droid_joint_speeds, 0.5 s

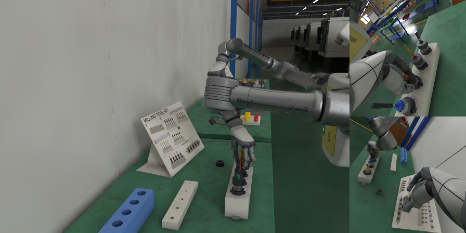R joints 56 82 -24 101 117 -85 -29, 587 -388 354, 0 0 -100, 40 92 0, 8, tips 17 34 123, 18 68 124, 7 47 80, -11 43 71. L joints 96 23 -87 108 124 -94 -124, 428 -14 128, 0 -1 -100, 72 -69 1, 34, tips 14 -25 134, 26 -75 135, 6 -76 135, -11 -43 65. Torso joints 762. Base. Camera 341 1155 627, 29 -92 -25, -96 -29 -2

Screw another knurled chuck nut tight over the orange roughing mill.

[0.01, -0.01, 0.00, 0.00, -0.01, 0.00, 0.01, 0.92, 0.000, 0.000, 0.000, 0.000, 0.000, 0.000, 0.000, 0.000, 0.000, 0.000, 0.000, 0.000, -0.05, 0.13, 0.02, -0.07, 0.19, 0.25, 0.48, 0.63, -0.001, 0.024, 0.004, 0.001, -0.015, 0.001, 0.000, -0.013, 0.003, 0.000, 0.000, 0.002, -0.001, 0.000, 0.000, 0.000]
